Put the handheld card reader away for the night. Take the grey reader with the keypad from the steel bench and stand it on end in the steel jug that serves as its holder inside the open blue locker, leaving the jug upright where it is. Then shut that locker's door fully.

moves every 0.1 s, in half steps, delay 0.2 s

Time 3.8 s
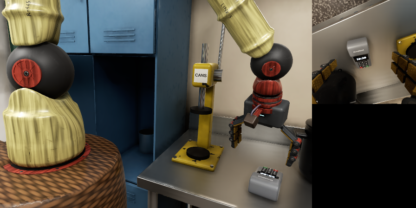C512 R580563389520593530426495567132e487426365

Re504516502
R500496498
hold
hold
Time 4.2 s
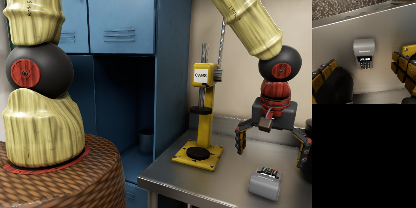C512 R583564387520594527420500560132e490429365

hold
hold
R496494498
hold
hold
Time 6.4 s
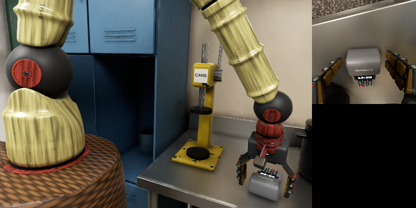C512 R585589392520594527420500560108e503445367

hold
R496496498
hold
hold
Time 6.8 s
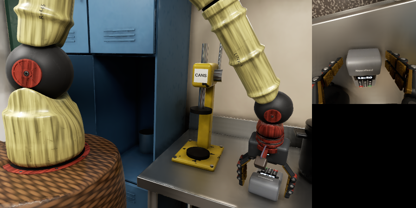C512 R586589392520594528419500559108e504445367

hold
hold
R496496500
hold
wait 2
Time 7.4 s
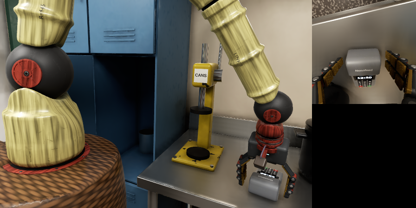C512 R585589392520594528419500559108e503445367

R498496498500500500460
R498496498500500500460
R498496498500500500460
hold
R498496500500500498460
R496498500500500498463
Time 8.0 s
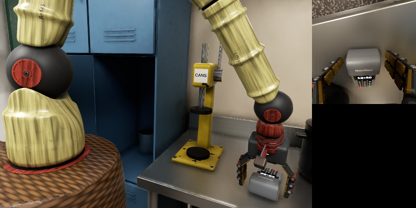C512 R585589392520594527419500559104e504445367

hold
R498496498
hold
hold
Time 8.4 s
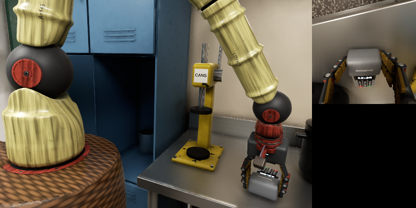C512 R585589392520594527419500559080e503445368

hold
hold
R496482498
R496456500
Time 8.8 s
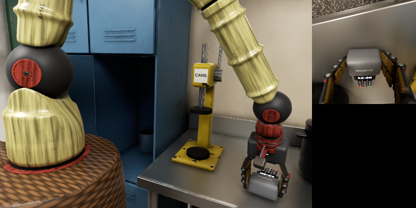C512 R585589392520594527419500559079e503445367

R483428509498502500500
R450414524490502499500
R419418539482500497500
R402428550476496498500e417432541
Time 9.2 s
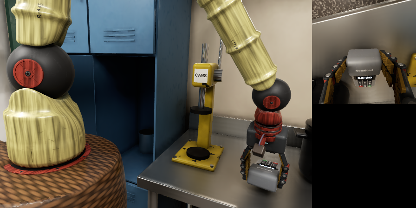C512 R581578394520595524420502560079e496435369

R398436550472492496500
R398440548469486492500
R393442543469476488500
R388444535467464485500
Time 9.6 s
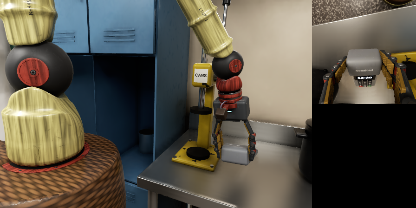C512 R560565405524597505417518553079e476421377

R384454525466448483500
R379468518468432480500
R377484512473422484500
R374496510475416488500
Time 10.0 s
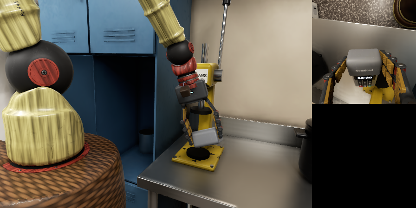C512 R539556411536593492409537521079e458417376

R377506516477414492500
R378512526480414498500
R383510540480416502500
R390508559480420502500
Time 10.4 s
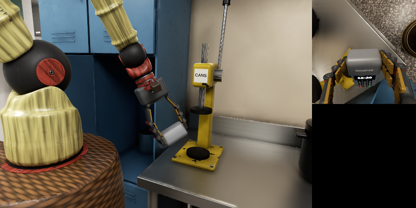C512 R508556415548588503424543452079e435416360

R404504578482426499500
R421500595484430497500
R439496609486434495500
R458492620487440491500
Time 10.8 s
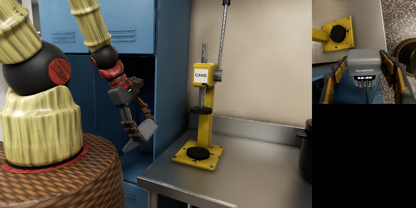C512 R489558428545588514457535417079e436415359

R472488627491448487500
R486488628495452482500
R496490627498454480500
R502492626502458478500
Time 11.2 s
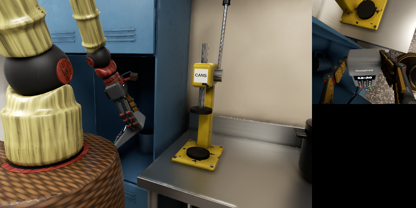C512 R481557455546586523498527404079e440414374

R506492628504460474500
R510494628506460469500
R510498630508460469500
R510502628511462467500
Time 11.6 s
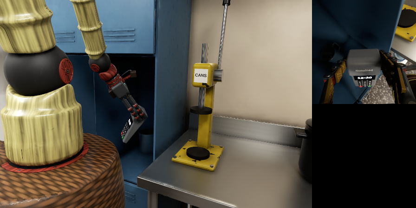C512 R481556482552577537531524408079e440421388

R510504628513464465500
R508508626515464465500
R504510626517462464500
R502514624517464463500
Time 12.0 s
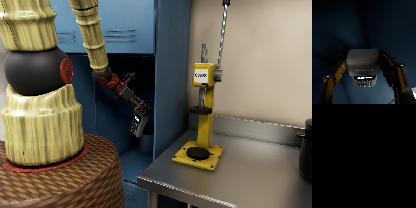C512 R483558510557560557559518421079e440435401

R499516616517466464500e511586583
R496516601518470468500e513566591
R494516581514476475500e515556583
R495510563511482481500
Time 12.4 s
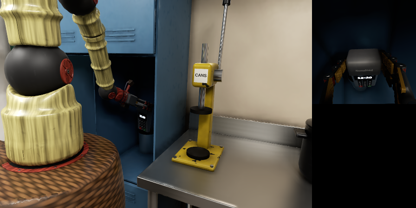C512 R483562537554537576580508440079e442454415

R497504542509488487500
R498498526507492491500
R499498514505494494500
hold
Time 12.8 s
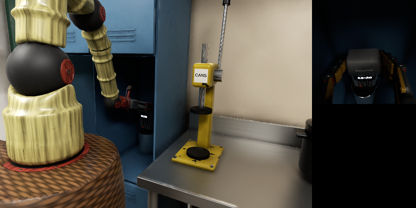C512 R482566549548524584587501450079e444464428

R502496500
hold
hold
hold
hold
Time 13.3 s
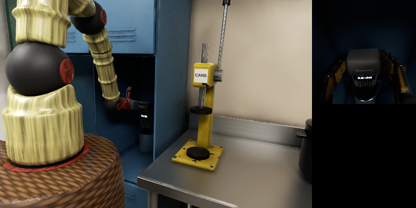C512 R482566551547522585587500452079e444466429

R504494496
R506494496
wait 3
R498510502500500498500
R499530510498500498500
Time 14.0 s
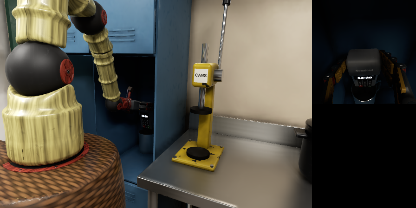C512 R483566551547522585587500452079e445466429

R503550518492500503500
R508560525487500509500
R514564527481500512500
R516564525479500512500
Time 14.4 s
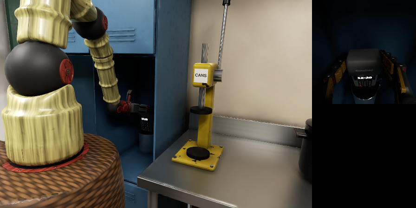C512 R483573554547525585587499451079e445471433

R516564519481500512500
R509564513487500509500
R504558504
R502548498498498500500
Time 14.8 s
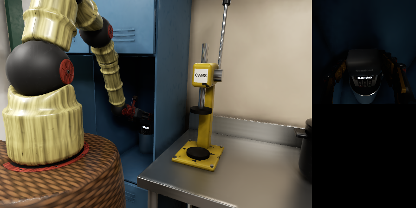C512 R486588560545540580587499451079e448477440

R500534494
R500522494
R500512496
R502506498
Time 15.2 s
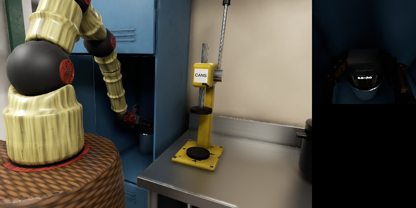C512 R487600561544544579588499452079e449485444

R502500498
hold
hold
hold
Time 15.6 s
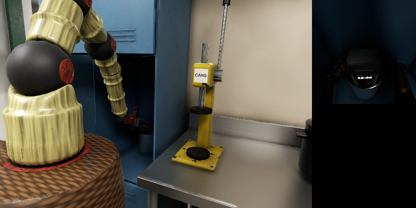C512 R487603561544544579588499452079e449487445

R500496496
R500500496
R500502496
R502502498
R502494498
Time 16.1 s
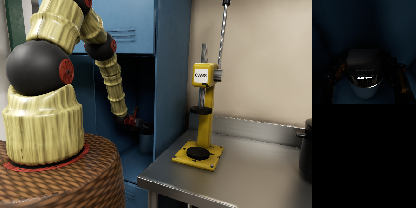C512 R486603561544544579588499452079e449487445

hold
hold
R500494496
hold
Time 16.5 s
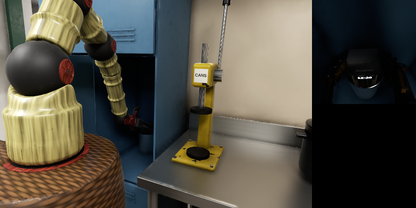C512 R487603561543544579588499452079e449488445

hold
R502496498500500500514
hold
hold
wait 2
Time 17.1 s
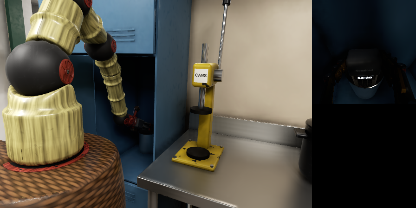C512 R487603561544544579588499452079e449487445

hold
R497492490
R488478473
R478460452
